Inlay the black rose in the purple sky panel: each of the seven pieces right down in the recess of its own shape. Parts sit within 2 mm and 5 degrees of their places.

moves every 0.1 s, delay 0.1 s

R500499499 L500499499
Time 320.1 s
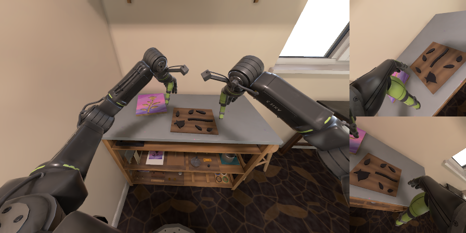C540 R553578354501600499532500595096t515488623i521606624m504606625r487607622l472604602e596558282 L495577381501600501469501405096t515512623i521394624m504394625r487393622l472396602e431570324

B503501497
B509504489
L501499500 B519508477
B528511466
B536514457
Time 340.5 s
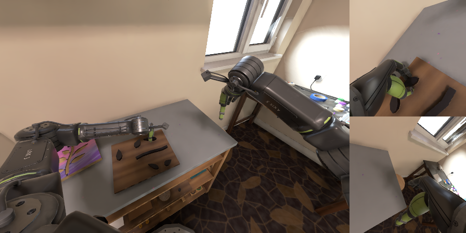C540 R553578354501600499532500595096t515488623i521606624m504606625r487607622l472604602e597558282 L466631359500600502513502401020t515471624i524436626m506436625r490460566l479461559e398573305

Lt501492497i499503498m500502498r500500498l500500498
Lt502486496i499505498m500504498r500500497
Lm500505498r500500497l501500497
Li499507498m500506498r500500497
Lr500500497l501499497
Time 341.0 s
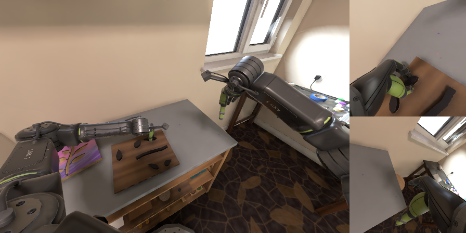C540 R553578354501600499532500595096t515488623i521606624m504606625r487607622l472604602e597558282 L466632359500600502513502401018t515469624i524436625m506436625r490460563l479461557e398574305

Lr500500497
Lr500500497l500500498
L501498499r500499497l500500498
L501493499
L500486499
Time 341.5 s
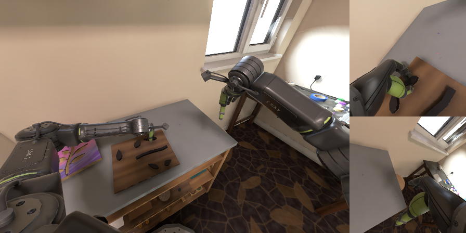C540 R553578354501600499532500595096t515488623i521606624m504606625r487607622l472604602e597558282 L466631359500600502513502401018t515469624i524436625m507437625r490460558l479460553e398574305

L493479497500505500500r500499498l500499499
L484475496500511500500
L471479493500519500500
L461486491500527500500t501487496r499499499l500499499
L457492489499530499500
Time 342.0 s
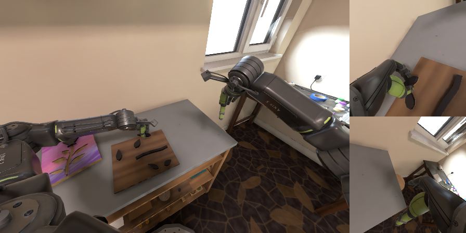C540 R553578354501600499532500595096t515488623i521606624m504606625r487607622l472604602e596558282 L457621357500600502491502400018t515469624i524436625m507437625r490459556l478459552e389567297

L457496490499530499500
L460497492500527499500
L464498493501525499500
L465499493501524500500
L465499493500523500500
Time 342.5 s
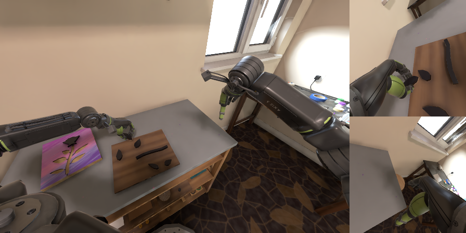C540 R553578354501600499532500595096t515488623i521606624m504606625r487607622l472604602e597558282 L435620352501600501442501418017t515469624i524436625m507437625r490458556l478458551e376556274

L465498492500524500500
L463498491500526500500e497502493
L459498491500529500500
L456498490500532500500
L455499489500533500500
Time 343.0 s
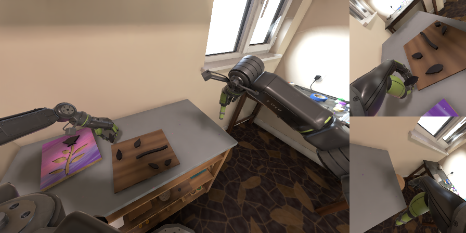C540 R553577354501600499532500595096t515488623i521606624m504606625r487607622l472604602e597558282 L413620348501600501410501456017t515469624i524436625m507437625r490458556l478458551e374554268

L456499490501533500500
L455499490500533501500
L454499490500533501500
L455502489500533501500
L459505489499530501500
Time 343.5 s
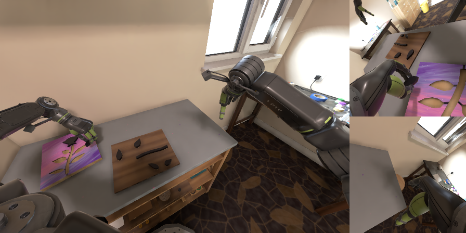C540 R553577354501600499532500595096t515488623i521606624m504606625r487607622l472604602e597558282 L388620343502600502401501515017t515469624i524436625m507437625r490458556l478458551e377557277

L467507491499525501500
L477509494499518502500
L488510496499510502500
L496508497
L499505498
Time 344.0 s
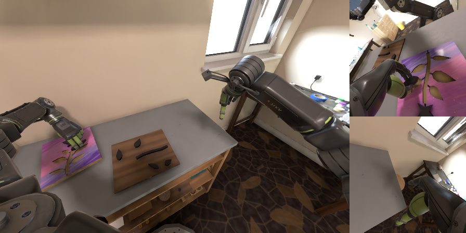C540 R553578354501600499532500595096t515488623i521606624m504606625r487607622l472604602e597558282 L375625339502600501412501547017t515469624i524436625m507437625r490458556l478458551e383562288

L500502499500501501500
L501500499
hold
hold
hold
L501500498
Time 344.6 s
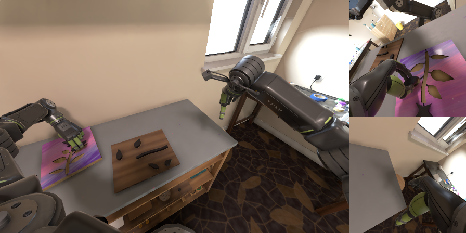C540 R553578354501600499532500595096t515488623i521606624m504606625r487607622l472604602e597558282 L374626340501600501412501548017t515469624i524436625m507437625r490458556l478458551e383563289

L501502498
L501504498
L501504499
L501504499
L501504498
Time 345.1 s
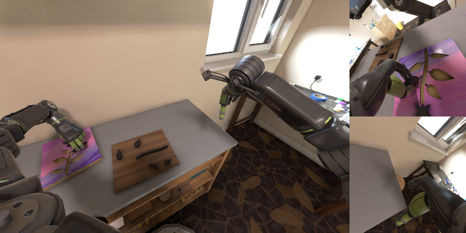C540 R553577354501600499532500595096t515488623i521606624m504606625r487607622l472604602e597558282 L374628340501600501412501548017t515469624i524436625m507437625r490458556l478458551e383563289

L501504498
L500504499
hold
L501498499
hold
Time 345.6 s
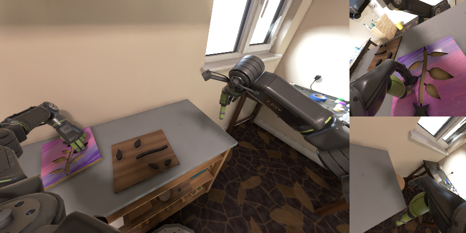C540 R553578354501600499532500595096t515488623i521606624m504606625r487607622l472604602e597558282 L374630340501600501412500548017t515469624i524436625m507437625r490458556l478458551e384564290

L501499498
hold
hold
hold
Lt501489497i499506499m499505499r500499500
Lt501495499i500503500m500502500
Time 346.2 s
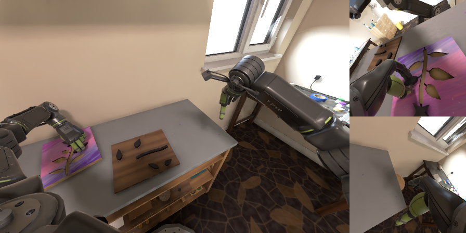C540 R553577354501600499532500595096t515488623i521606624m504606625r487607622l472604602e597558282 L374630339501600501412500548017t515469624i524436625m507437625r490458556l478458551e384564289

Lt500501500i500499500m500499500r500501500
Lt500503500i500497500m500498500r500501500
Lt500503500i500496500m500497500
hold
Li500498500
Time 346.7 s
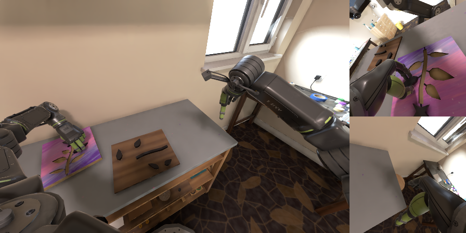C540 R553578354501600499532500595096t515488623i521606624m504606625r487607622l472604602e597558282 L374630339501600501412501548022t515472624i524434625m506434625r490458556l478458551e384564290

hold
Lt500502500
L501494499
L501488499
L509482497501502500500m500499500r500500503l500501503
L521478495500505500500t500503500i500498500m500497500r500501503
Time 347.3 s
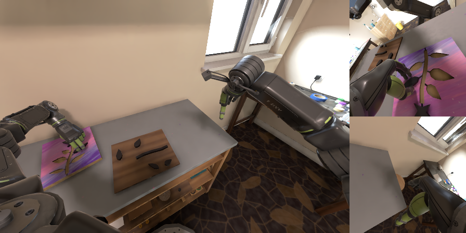C540 R553578354501600499532500595096t515488623i521606624m504606625r487607622l472604602e597558282 L375627339501600501412500548026t515474624i524432625m506433625r490458556l478458551e382562287

L536481492500508500500t500505500i500496500m500495500r500501507l501502506
L550486491500511500500
L557492490500513500500m500497500r500500503l500500503
L560496490500514500500r500500502l500500502
L560498489499513499500r500500502
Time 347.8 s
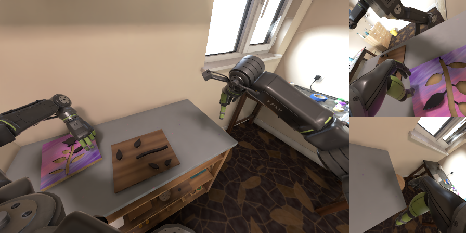C540 R553577354501600499532500595096t515488623i521606624m504606625r487607622l472604602e597558282 L395620336500600501422499562035t514479624i524428625m506428625r490460563l478461557e379559282

L560499489499513499500r500500502
L560500489500514499500l501500501
L559500489500514499500r500500501
L559499489499513499500e516507526
L559499490500513500500
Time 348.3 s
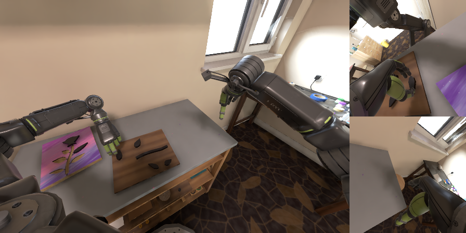C540 R553578354501600499532500595096t515488623i521606624m504606625r487607622l472604602e597558282 L428620331500600501441499581036t514479624i524428625m506427625r490460566l479461559e382562288

L559499490500513500500
L559499489500513499500
L559499489500514499500
L559499489500514500500e539510534
L559501489500513500500e543506533
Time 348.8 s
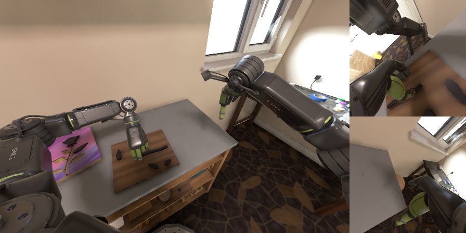C540 R553578354501600499532500595096t515488623i521606624m504606625r487607622l472604602e597558282 L460620326500600501463499593036t514479624i524428625m506427625r490460566l479461560e396568305

L558503489500513500500
L550506491500511500500
L539509492500509499500
L524510494500506499500
L510509497
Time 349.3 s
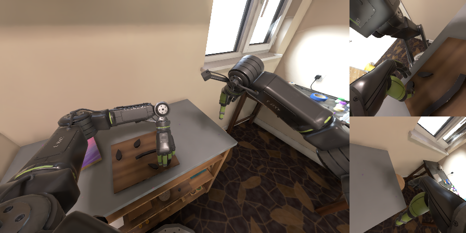C540 R553578354501600499532500595096t515488623i521606624m504606625r487607622l472604602e596558282 L488623322500600500485500599036t514479624i524428625m506427625r490460566l479461560e419573320

L503506499
hold
hold
L500503500501501500500
L500508500
